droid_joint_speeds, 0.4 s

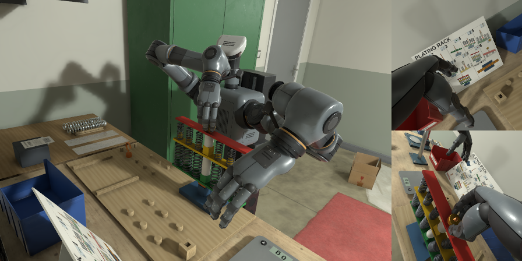R joints 126 29 -72 105 93 -70 71, 376 240 1196, -1 0 -100, 76 65 -1, 21, tips 16 28 123, 25 66 125, 6 63 124, -13 40 59. L joints 36 88 -2 78 98 -85 6, 560 532 1174, 0 -26 -97, -100 1 0, 96, tips 17 13 122, 29 -106 123, 6 -107 125, -18 -107 121. Torso joints 617. Camera 898 809 1486, -59 -72 -38, -79 61 6

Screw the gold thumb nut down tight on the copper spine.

[0.44, -0.38, -0.18, -0.38, 0.25, -0.72, 1.33, 0.94, 0.000, 0.000, 0.000, 0.000, 0.000, 0.000, 0.000, 0.000, 0.000, 0.000, 0.002, -0.003, -0.01, 0.00, 0.00, 0.01, 0.00, 0.01, 0.00, 0.00, 0.000, 0.000, 0.000, 0.000, 0.000, 0.000, 0.000, 0.000, 0.000, 0.000, 0.000, 0.000, 0.003]
